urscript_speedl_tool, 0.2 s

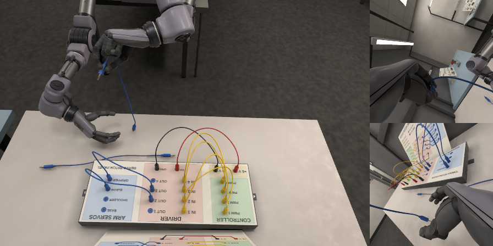R -233 760 571, 87 30 39, 28 35 -89, 69, tips 15 7 125, 24 90 126, 5 93 125, -15 92 121, -38 93 107. L -194 449 530, -53 68 -51, 83 53 -16, 5, tips 15 -37 124, 21 -57 126, 5 -56 125, -12 -43 55, -28 -40 51. Base. Camera 839, 3 79 61, 100 -4 0

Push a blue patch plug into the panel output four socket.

speedl(in_tool([-0.036, 0.001, -0.005, -0.05, -0.54, -0.43]), a=5) # right
rq_move(120) # right
set_thumb([0.000, 0.033, -0.001]) # right
set_index([-0.003, -0.038, 0.000]) # right
set_middle([0.000, -0.037, 0.000]) # right
set_ring([0.003, -0.038, 0.000]) # right
set_little([0.008, -0.025, 0.008]) # right
speedl(in_tool([-0.002, -0.001, 0.000, 0.00, 0.00, 0.00]), a=5) # left
rq_move(255) # left
set_thumb([0.000, 0.000, 0.000]) # left
set_index([0.000, 0.000, 0.000]) # left
set_middle([0.000, 0.000, 0.000]) # left
set_ring([0.000, 0.000, 0.000]) # left
set_little([0.000, 0.000, 0.000]) # left
set_base([0.000, 0.000, 0.00])
